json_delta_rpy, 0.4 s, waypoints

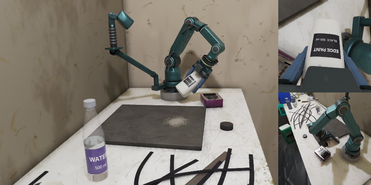R 136 -40 96, -60 -9 -80, -80 11 59, 68. Camera 896 -1140 427, -69 67 -26, 71 70 -6

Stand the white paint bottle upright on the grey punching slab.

{"arm": {"position": {"x": 7.0, "y": -13.9, "z": 18.8}, "rotation": {"roll": 9.8, "pitch": -7.3, "yaw": 7.3}, "grip": 0.71}}
